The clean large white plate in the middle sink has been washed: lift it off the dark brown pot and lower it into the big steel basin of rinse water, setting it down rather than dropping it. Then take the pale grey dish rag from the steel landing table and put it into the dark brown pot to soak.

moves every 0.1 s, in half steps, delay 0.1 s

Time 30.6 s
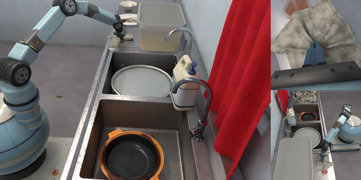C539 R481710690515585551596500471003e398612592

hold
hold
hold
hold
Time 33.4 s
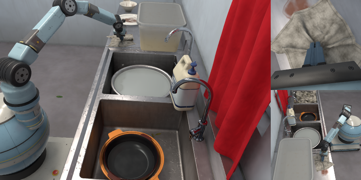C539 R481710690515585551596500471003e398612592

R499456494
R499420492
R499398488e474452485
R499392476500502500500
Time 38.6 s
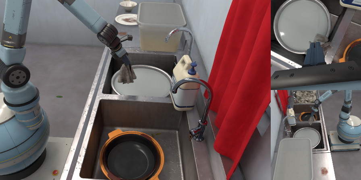C539 R495667520544587524548500412003e381549518

R511500380500520500500e520504484
R510498382500520500500e525506487
R510498382500520500500
R510498380498520500500
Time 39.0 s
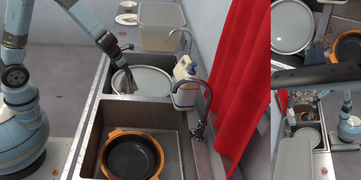C539 R497668495546587518535501406003e385549514

R510500382498520500500
R510500382500520500500
R509498378500522498500
R509502380498522500500
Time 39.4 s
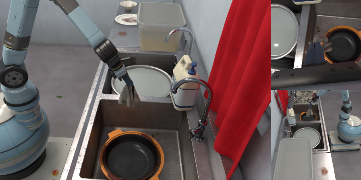C539 R499668470549587511521501402003e392551510

R510504382498520500500e550522483
R508512385500520500500e556526480
R508520385500520500500e560530474
R507534391500520500500e565534467
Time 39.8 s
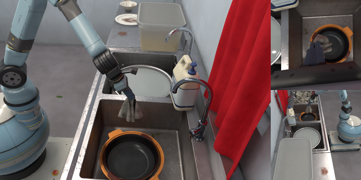C539 R501671445549587504507501400003e402556505

R508554405500516500500e569540465
R504574425498514500500e568544463
R503592455e565546467
R498602482500504500500e561546471
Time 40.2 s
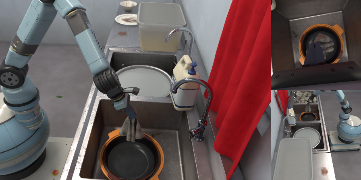C539 R503684427549587498496500400003e416564498

R498608496e560548474
R498608500
R498608500498500502500
R498606500
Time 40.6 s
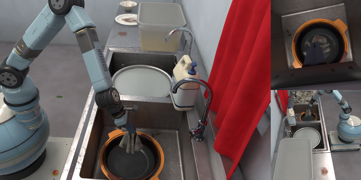C539 R503704426549587498495500400003e429574492

R498604502500500502500e561566486
R498600500e559572490
R498598502500500502500
R498594500500500502500
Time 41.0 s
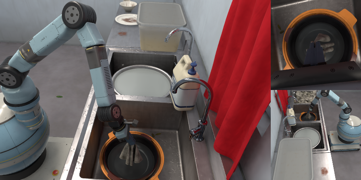C539 R503729426547588498495500400003e442588488

R498592500500500502500
R498588498500500502500e546576495
R498582502
R498576502
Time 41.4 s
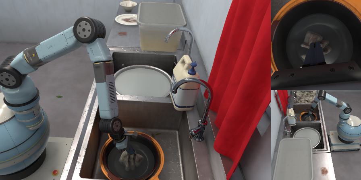C539 R503749426546589498495500400003e452603486

R498562500
R500548500
R498524500
R498508500500500502500
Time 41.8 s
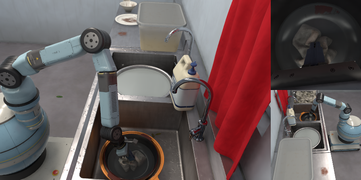C539 R503761426546589498495500400003e458615485

hold
hold
hold
hold
